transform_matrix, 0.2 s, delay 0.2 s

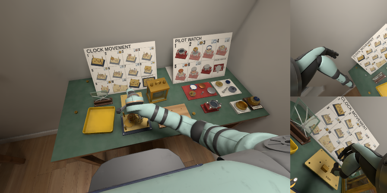R 478 -14 86, 28 0 -96, 96 0 28, 8, tips 15 25 90, 15 54 92, 5 36 62. L 536 195 565, 0 0 -100, -100 0 0, 81, tips 13 10 103, 18 -89 104, 3 -90 105. Base. Head -12 53. Camera 75 -14 652, 57 -12 -81, -21 -98 1
right matrix: -0.004 0.961 0.278 0.478 1.000 0.003 0.005 -0.014 0.004 0.278 -0.961 0.086; gripper: 0.008; thumb: 0.015 0.025 0.090; index: 0.015 0.054 0.092; middle: 0.005 0.036 0.062
left matrix: 0.001 -1.000 0.000 0.536 -1.000 -0.001 -0.001 0.195 0.001 0.000 -1.000 0.565; gripper: 0.081; thumb: 0.013 0.010 0.103; index: 0.018 -0.089 0.104; middle: 0.003 -0.090 0.105
base: 0.000 0.000 0.000
head: -0.208 0.931

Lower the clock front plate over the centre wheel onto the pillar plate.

right matrix: -0.001 0.959 0.282 0.479 1.000 0.000 0.002 -0.013 0.002 0.282 -0.959 0.062; thumb: 0.015 0.026 0.090; middle: 0.005 0.037 0.062
left matrix: 0.001 -1.000 -0.001 0.536 -1.000 -0.001 0.000 0.195 0.000 0.001 -1.000 0.565
